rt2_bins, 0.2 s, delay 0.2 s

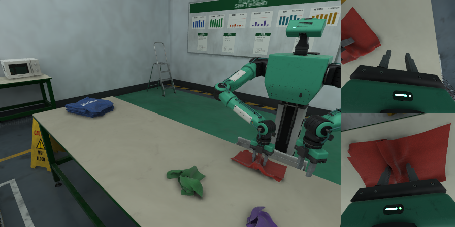R 575 31 816, -1 0 -100, -1 100 0, 46. L 677 239 930, -1 -1 -100, 60 80 -1, 42. Base. Camera 1563 296 1459, -67 -64 -37, -69 72 0

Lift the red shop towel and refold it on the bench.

0 128 128 128 128 128 128 148 128 128 128 128 128 128 158 128 128 128
